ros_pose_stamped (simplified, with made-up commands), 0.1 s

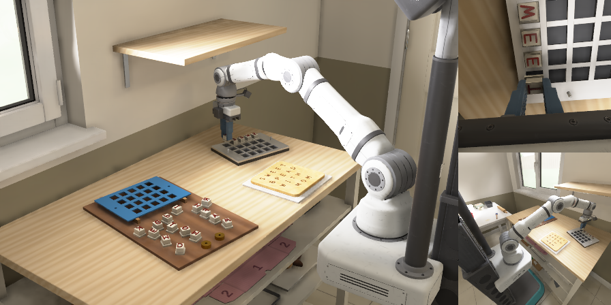R 738 -225 56, 0 -1 -100, -94 34 0, 22. Base. Camera -370 1370 834, 52 -76 -40, -82 -57 0
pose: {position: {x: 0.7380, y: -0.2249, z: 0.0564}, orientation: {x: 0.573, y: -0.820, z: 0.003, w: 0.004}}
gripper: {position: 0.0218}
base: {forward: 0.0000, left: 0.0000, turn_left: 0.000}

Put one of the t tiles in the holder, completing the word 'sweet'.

pose: {position: {x: 0.7377, y: -0.2241, z: 0.0421}, orientation: {x: 0.573, y: -0.820, z: 0.002, w: 0.004}}
gripper: {position: 0.0000}
